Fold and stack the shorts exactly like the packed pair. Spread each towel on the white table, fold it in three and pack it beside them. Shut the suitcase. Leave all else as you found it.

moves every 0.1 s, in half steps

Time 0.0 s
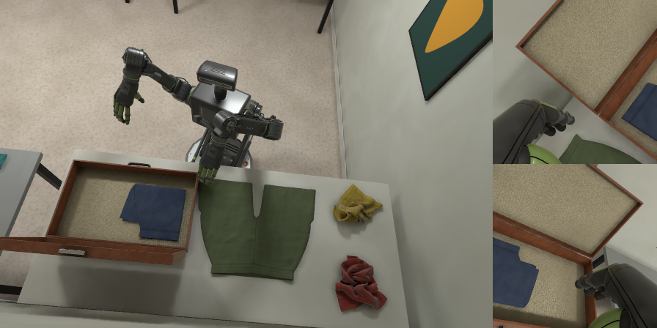C565 R405769429501600500457500410096t515488623i521606624m504606625r487607622l472604602e396773502 L483777371500600500542500591096t515512623i521394624m504394625r487393622l472396602e549775418

R502498502 L500498502
B501501503
B502504510
B504509520
L506500497 B505514529
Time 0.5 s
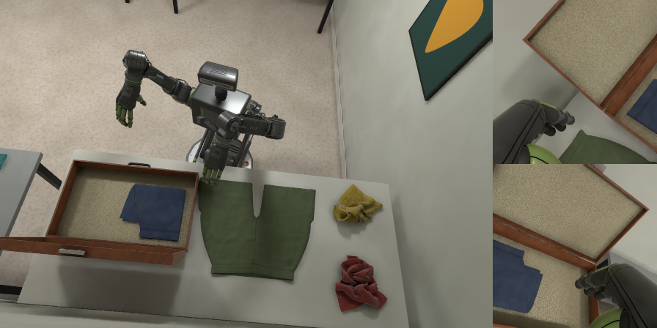C565 R409769424501600500461500408096t515488623i521606624m504606625r487607622l472604602e397773497 L490777369501600500538500593096t515512623i521394624m504394625r487393622l472396602e552775418

B507518539
R506498497 B508522548
B510525555
B511529561
B512531568
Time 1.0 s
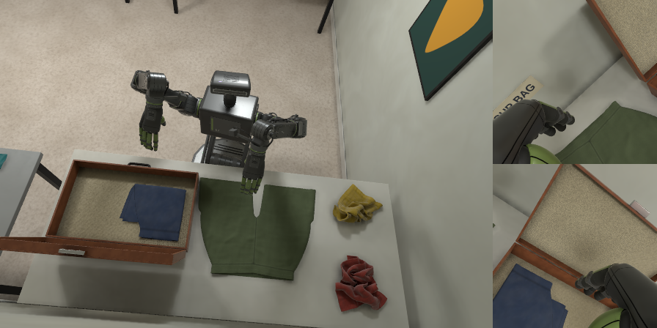C565 R437770398501600500481500402096t515488623i521606624m504606625r487607622l472604602e409773470 L527777360501600500518500598096t515512623i521394624m504394625r487393622l472396602e576775421

B512533573
B512535577
B513537579
B513537580
B513537579
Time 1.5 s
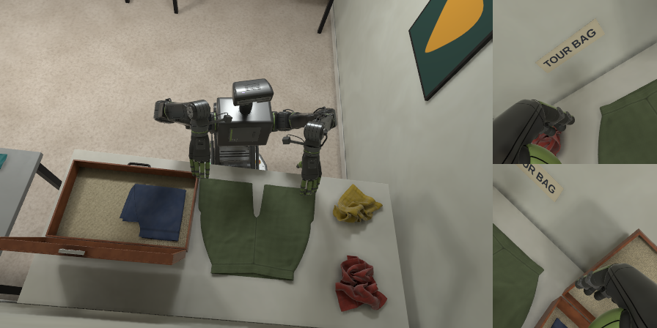C565 R485770371501600501510501401096t515488623i521606624m504606625r487607622l472604602e436773432 L582778362500600500489500599096t515512623i521394624m504394625r487393622l472396602e610775435

B513536578
B513535576
B512533572
B511531567
B510528561
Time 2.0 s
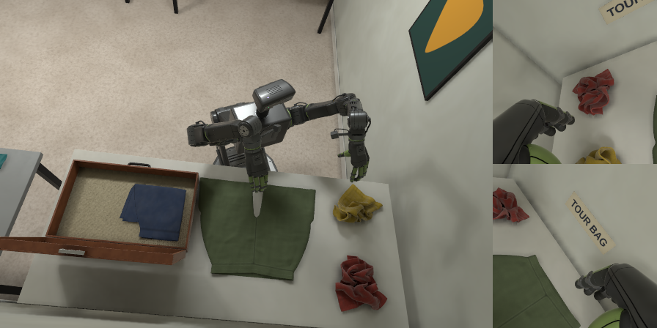C565 R535769361501600501537500407096t515488623i521606624m504606625r487607622l472604602e472773406 L631777378500600500462500593096t515512623i521394624m504394625r487393622l472396602e639775457

B509525554
B508521546
B507517538
B506512529
B504508519
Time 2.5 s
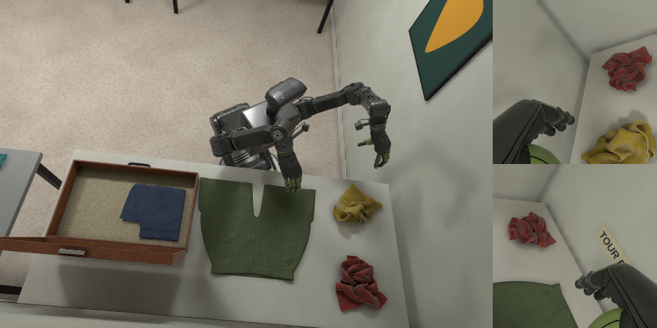C565 R563769361500600501551500414096t515488623i521606624m504606625r487607622l472604602e496773395 L655777393500600500449500586096t515512623i521394624m504394625r487393622l472396602e652775473

B502504509
hold
hold
hold
hold
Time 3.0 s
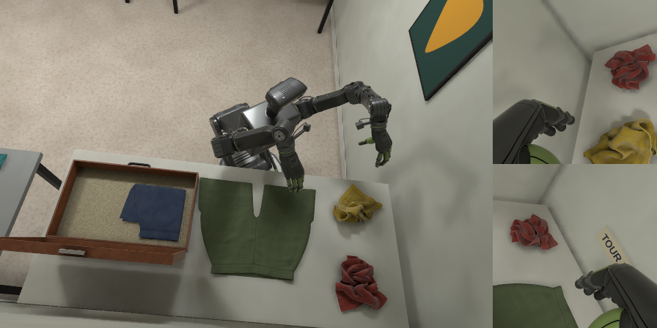C565 R563769361501600501551500414096t515488623i521606624m504606625r487607622l472604602e498773394 L656777393500600500448500585096t515512623i521394624m504394625r487393622l472396602e653775474

hold
R500496502 L500496502
R500486502e500488500 L500486502e500488500
R498468502e500470500 L498468502e500470500
R500454502e502458502 L498454502e498458498
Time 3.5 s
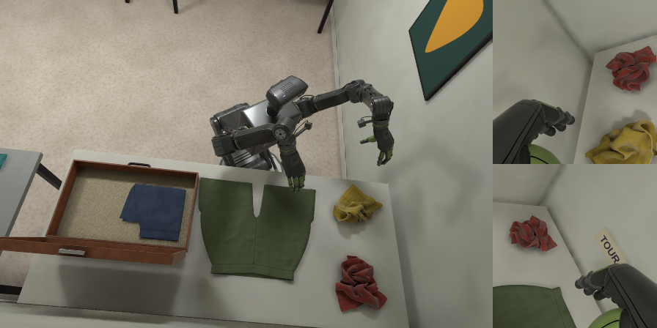C565 R564765361501600501551500414096t515488623i521606624m504606625r487607622l472604602e498770394 L656773394500600500448500585096t515512623i521394624m504394625r487393622l472396602e653772474

R500448502e506454503 L498448502e496456497
R500450502e506456501 L500450502e496456497
R498456502e500458500 L500456500e500458498
R498466502e494462497 L500466502e506462503
R498480502e489474495 L500480502e509472507
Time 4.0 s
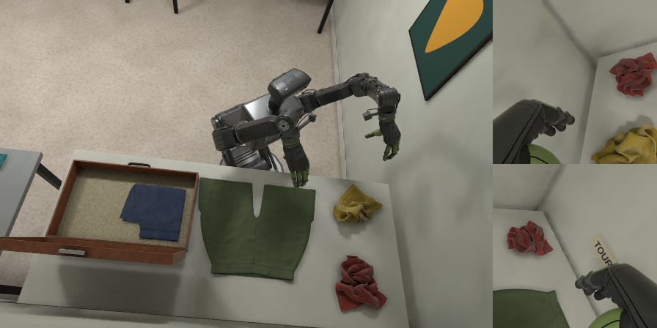C565 R564753361501600501551500414096t515488623i521606624m504606625r487607622l472604602e499759394 L656761393500600500448500585096t515512623i521394624m504394625r487393622l472396602e652760474

hold
hold
hold
R500496502
Rt500501500i500499500m500499500r500499500l500499500 Lt500499500i500501500m500501500r500501500l500501500
R504506487500502500500t500512501i500488501m500488500r500488500l500491505 L492508501500502500500t500489501i500512501m500512500r500512500l500509505
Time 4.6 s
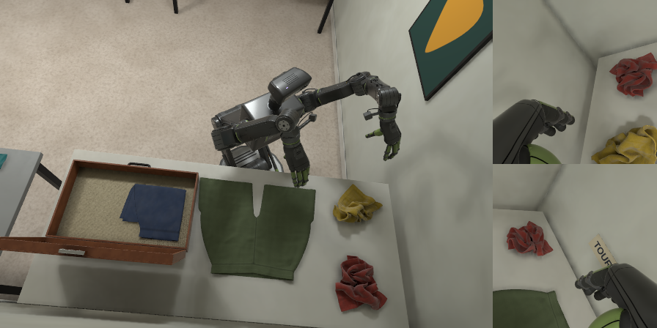C565 R564753361501600501551500414096t515488623i521605624m504606625r487606622l472604602e498757394 L656761393500600500448500585096t515512623i521395624m504394625r487393622l472396602e653759474

R514520466500506500500t500512501i500486501l500492504 L483524496500508500500t500488501i500514501r500512500l500508504
R519530449500508500500t500514501i500487500m500488500r500489500 L479536493500510500500t500486501i500513500m500512500r500512500
R523534442500510500500t500513500i500488500m500488500r500488500l501489503 L477542493500512500500t500487500i500512500m500512500r500512500l501511503
R524538440498512500500t500513500i500488500m500488500r500488500l500487502 L475546493500512500500t500488500i500512500m500512500r500512500l500513502
R524542438498512500500t500511500i500495500m500488500r500489500l500489501 L473546494500512500500t500489500i500505500m500512500r500512500l500511501
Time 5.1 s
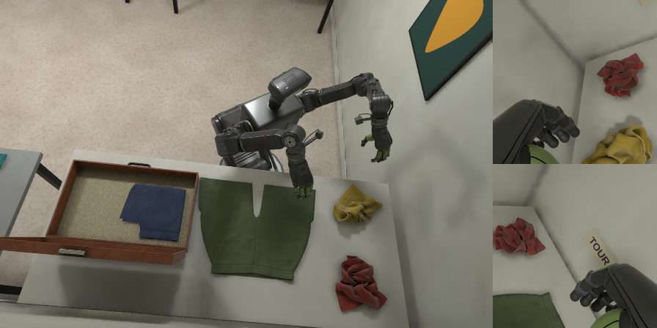C565 R569762348501600501544500410060t515510624i521583625m504586625r488586622l473586610e502760389 L650771391501600500456500590060t515491624i521417625m504415625r488414622l473414610e658762476

R522546437500512500500t500504500i500495500m500495500r500495500l500497499 L473550494500514502500t500496500i500505500m500505500r500505500l500503499e519514508
R522550437500512500500t500503500m500496500r500496500l500499499 L473554492500516502500t500497500m500504500r500504500l500501499
R524554436498512500500m500499500 L473556492498514500500i500502500m500501500
R523558434498512500500t501511498i500494499m500496499r500498500e521518479 L471558494498514500500t500489498i500506499m500504499
R521560435498514500500t500504500i500497500m500498500 L471560494500516500500t500496500i500503500m500502500
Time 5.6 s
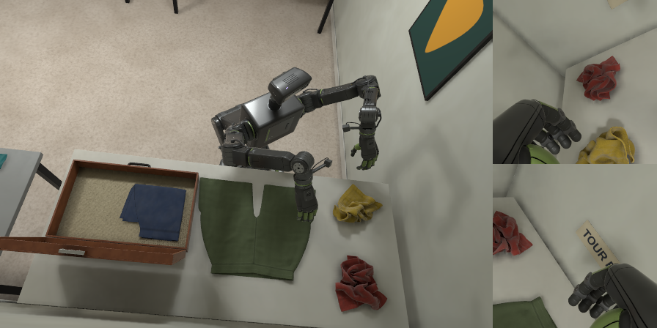C565 R576777329500600501534501406045t515518624i521577625m504578625r488579622l473580609e508766382 L643787389501600500469500595045t515483624i521423625m504422625r488421622l473420609e664767477

R520562437498514498500t500498500i500501500m500499500 L471562494500518500500t500501500i500499500m500501500
R520566437498514498500 L473564494500518502500
R516570437500516500500m500501500 L473566494500516502500i500498500m500499500e516520496
R514572442500516500500 L475566493500516500500
R513572444498514500500 L477566493500518500500
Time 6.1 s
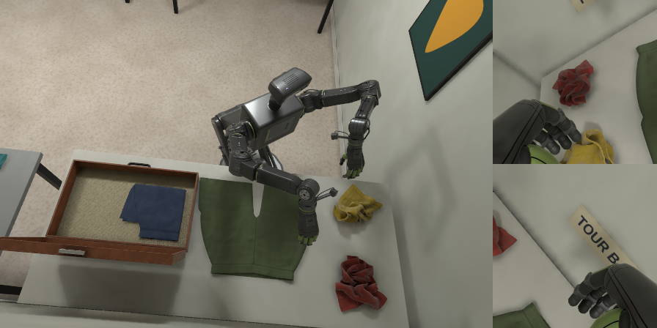C565 R581796311500600501520501402047t515516624i521578625m504578625r488579622l473580609e516773375 L635805386500600500485500599046t515484624i521422625m504422625r488422622l473420609e669773476

R509572446498514500500 L477566495500516500500
R507574449498514500500 L479566495498512500500
R504574453498514500500 L479566495498510500500e511518488
R502572457500512500500 L479564497500508500500e506516487
R501572460500512498500 L481562496500508500500e508520485
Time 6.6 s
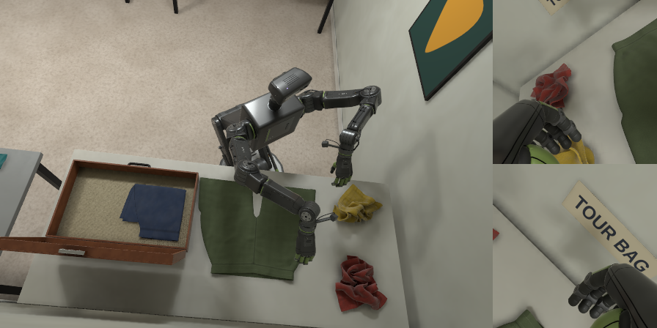C565 R583817297500600501507501400047t515516624i521578625m504578625r488579622l473580609e522783369 L630824384500600500497500600046t515484624i521422625m504422625r488422622l473420609e672779472

R501574464498512498500 L483562496500508502500e508522483
R499574466498510500500 L486560498500508500500
R500572470500510500500 L488556498500508500500
R500568474500510500500 L488552498500508500500
R499566478498508500500 L488550500500508500500
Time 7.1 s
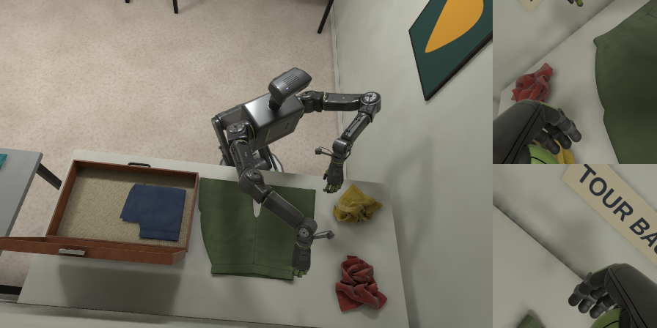C565 R583837287500600500496500400047t515516624i521578625m504578625r488579622l473580609e528793364 L626841383500600500505500600046t515484624i521422625m504422625r488422622l473420609e674785468

R497562480498508500500 L490548499498506500500
R498558482500508500500 L492544499498506500500e502516488
R498542488 L494530501500504500500
hold
L498500502
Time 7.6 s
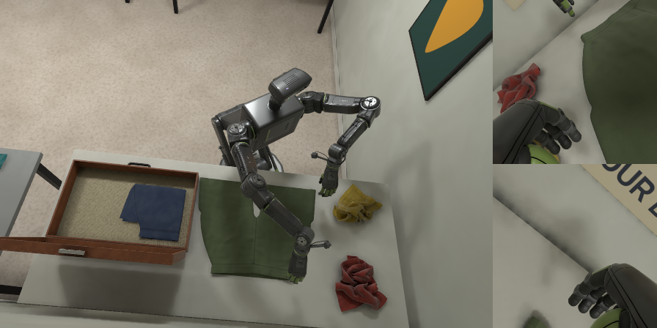C565 R583851283500600500492500400047t515516624i521578625m504578625r488579622l473580609e531801363 L624850382500600500509500600046t515484624i521422625m504422625r488422622l473420609e675788465

R499496504
L500498502
R500498502
hold
L500496502
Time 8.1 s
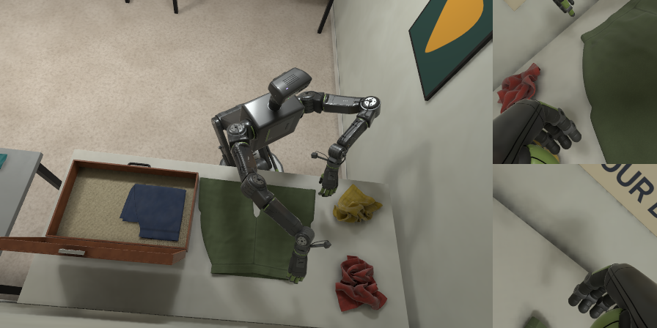C565 R583850283500600500492500400047t515516624i521578625m504578625r488579622l473580609e531801363 L624850382500600500509500600046t515484624i521422625m504422625r488422622l473420609e675788465

hold
hold
hold
R499520504 L498520502
R499542504 L498542500
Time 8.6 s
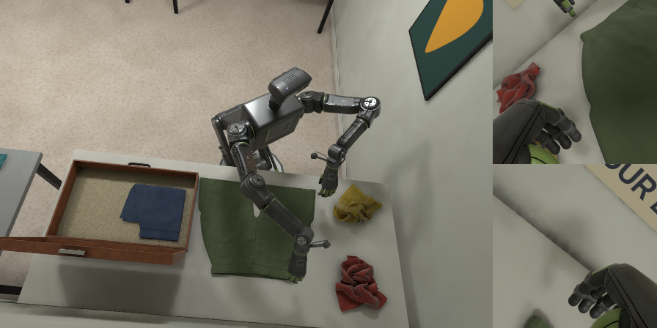C565 R583854283500600500492500400047t515516624i521578625m504578625r488579622l473580609e531801362 L624853382500600500509500600046t515484624i521422625m504422625r488422622l473420609e675789465

R501558504 L496558499
R501562504 L496564499
R501566506 L496566499e501530476
R499562506 L496564499e501530478
R499556506 L496558501e501532480
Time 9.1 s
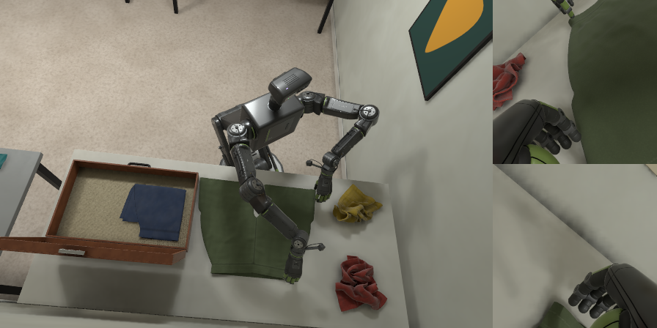C565 R583871284500600500492500400047t515516624i521578625m504578625r488579622l473580609e530808361 L623871381500600500509500600046t515484624i521422625m504422625r488422622l473420609e676797459

R499548504 L498548500e502528486
R501526504 L498526500
hold
hold
hold
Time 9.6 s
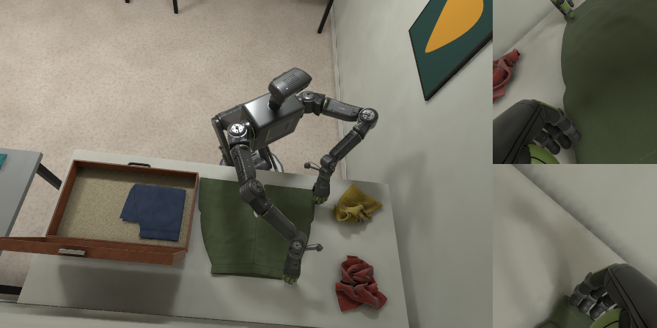C565 R583876284500600500492500400047t515516624i521578625m504578625r488579622l473580609e530811360 L623876381500600500509500600046t515484624i521422625m504422625r488422622l473420609e676801457

L500498502
hold
R498496502
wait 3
L500500502
R500500502 L500502502
R501502504 L500504502
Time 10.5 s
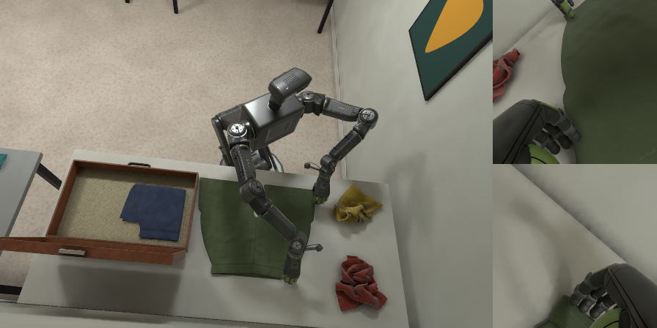C565 R583877284500600500492500400047t515516624i521578625m504578625r488579622l473580609e530811360 L623877381500600500509500600046t515484624i521422625m504422625r488422622l473420609e676801457

R499504504 L498504502
R498504502 L498504502
R498504502 L498504502
R500502502 L500504502
R500502502 L500504502
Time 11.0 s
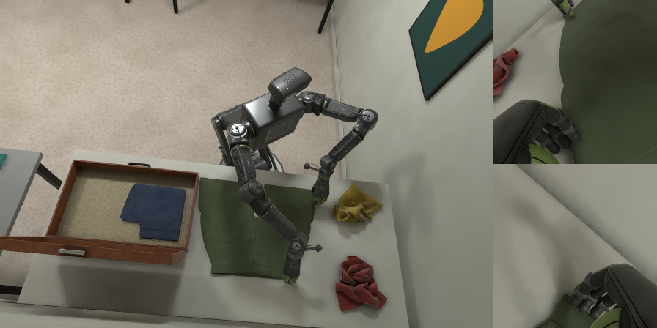C565 R583878284500600500492500400047t515516624i521578625m504578625r488579622l473580609e530812360 L623878381500600500509500600046t515484624i521422625m504422625r488422622l473420609e676802456

R500504502 L500504502
R498504502 L500504502
R498504502
R498504502 L498502502
R498504502 L498504502
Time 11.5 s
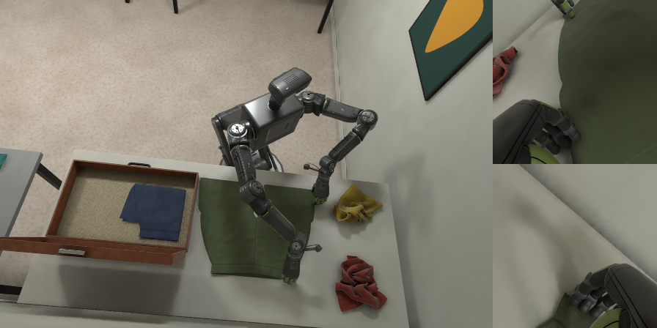C565 R583879284500600500492500400047t515516624i521578625m504578625r488579622l473580609e530813360 L623880381500600500509500600046t515484624i521422625m504422625r488422622l473420609e676803456

R498504502 L500506502
L500504500
R499504504 L500506500
hold
R498504502
hold
Rt499500501
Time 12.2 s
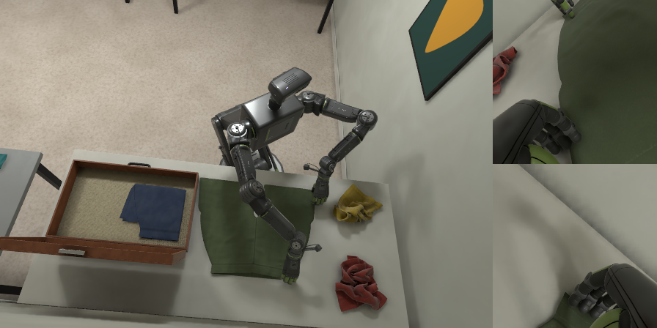C565 R583880284500600500491500400047t515516625i521578625m504578625r488579622l473580609e531813360 L623880381500600500509500600047t515485624i521423625m504422625r488422622l473420609e676804456

Ri500499501 Li500499501
Lt500499501
Rt500505499i500495500m500495500r500495500l500495500 Lt500495500i500505500m500505500r500505500l500505500
R499506504i500493499 L500506500i500506500
R499506506t500506499m500495500r500495500l500495500 L500504498t500495500m500505500r500505500l500505500
R499504508t500504500i500495500m500496500r500495500l500495500 L498504498t500495500i500506500m500505500r500505500l500505500
R499504508t500504500i500496500m500496500r500495500l500495500 Li500507500m500505500r500505500l500505500
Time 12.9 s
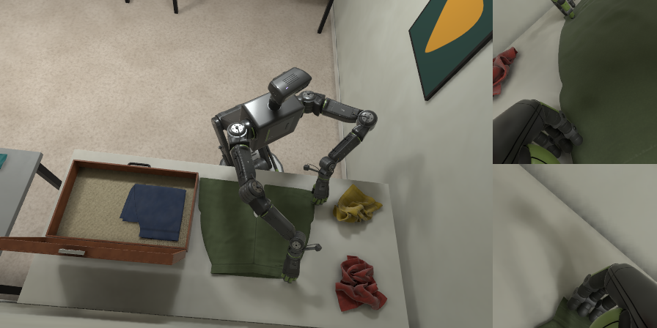C565 R583880285500600500491500400037t515520624i521571625m504572625r488572622l473573609e530813360 L623880380500600500509500600037t515480624i521428626m504429625r488428622l473427609e676804455

R499504508t500504500i500496500m500496500r500495500l500495500 L500504500t500495500i500507500m500505500r500505500l500505500
R499504508t500504500i500495500m500496500r500494500l500495500 L500506498t500495500i500507499m500505500r500505500l500505500
R499506508t500504500m500496500r500494500l500495500 L500506498t500495500i500508499m500505500r500505500l500505500
R499506508t500505500i500495500m500496500r500494500l500495500 L500504500t500495500i500507499m500505500r500505500l500505500
R499506508t500505500i500494500m500496500r500494500l500495500 L500504498t500495500i500506500m500505500r500505500l500505500
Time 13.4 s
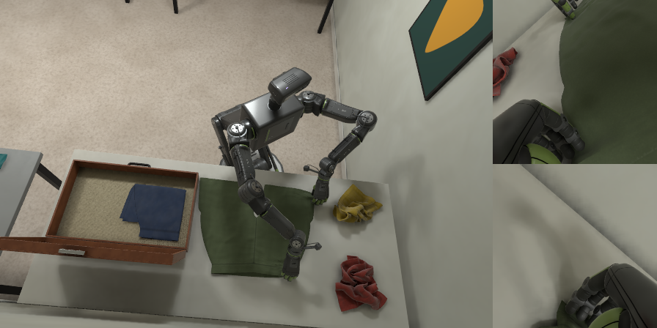C565 R583880286500600500491500400027t515524624i521566625m504567625r488563622l473565609e529812360 L622880379500600500509500600023t515475625i521435626m504437625r488436622l473435609e676804455

R501506508t500505500i500495500m500496500r500494500l500495500 L500504498t500494500i500506500m500505500r500505500l500505500
R501506508t500506500i500494500m500496500r500494500l500495500 L500504498t500494500i500506500m500505500r500505500l500505500
R499506510t500506500i500494500m500496501r500494500l500495500 L500506498t500494500i500507500m500505500r500505500l500505500
R499506510t500506499i500494499m500496500r500494499l500495500 L500504498t500494500i500507500m500505500r500506500l500505500
R499506508t500507499i500493499m500495500r500494499l500495500 L500504500t500494500i500508499m500506500r500506500l500505500
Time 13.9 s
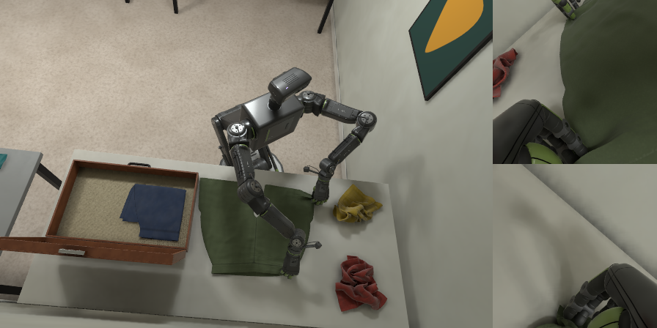C565 R584879287500600500491500400015t515530625i521559626m504561626r487554622l472557609e528811360 L622880378500600499509501600009t515467625i521443627m504444626r488444622l472443609e675804454

R499506508t500507500i500493500m500495500r500494500l500495500 L500506500t500493499i500509498m500506499r500506500l500505500
Ri500494500m500495500r500495500l500495500 L500506500t500492499i500509498m500507499r500506500l500505500
Rt501507500i500492499m500495500l500495500 Lt501496499i499504499m500507499r500505500l500505500
R499506504t501509499i500491498m500494500 L500504502t501494499m500505499
Rt501505499i500496499m500494500 Lt502480494i498510496m500505497
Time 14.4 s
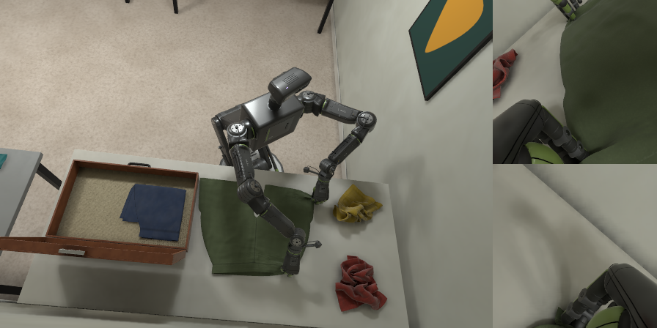C565 R584879288500600500492500400004t514534626i521552626m504554626r487548622l472550609e528811360 L622880377500600500509500600004t514468626i521448626m504449627r487453622l472450609e675804453

Rm500494499r500499500 Lt504466487i498516493m501508495
Rt501508498i499496499m500499499 Lt506457479i498521490m501511493
Rt502521493i499489496m500496497
Rt504533487i498483493m500493496
R498504502t506540480i497479490m501490494
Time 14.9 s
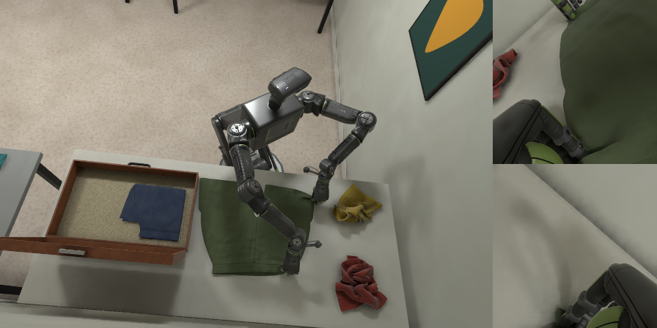C565 R584879288500600500492500400000t514536625i522550625m504551625r487547622l472549609e528811360 L622880377500600500509500600001t514465625i522448626m502450625r488453622l472451609e675804453

Rt506540480m501490495 Lt506460480m503510495
hold
hold
R498494500 L502490502
R496484503500502500500 L500476502
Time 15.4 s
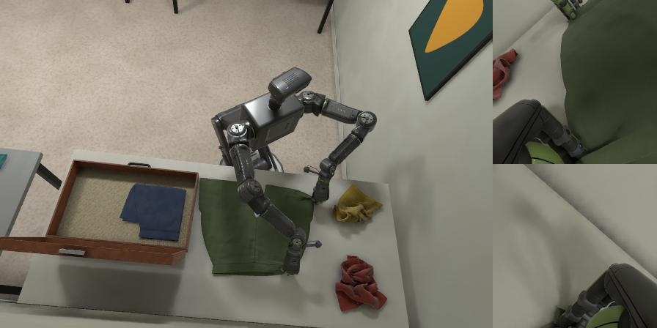C565 R584879288500600500491500400000t514537625i522550626m504551625r487547622l472549609e528810360 L622878377500600500509500600000t514464625i522448626m504449626r488453622l472451609e675804453

R496474503t506540480m501489494 L498464500m501511494
R496466503i496479490 L496458503
R496464503 L496458503
R497472504 L498464502
R498484502 L500478500
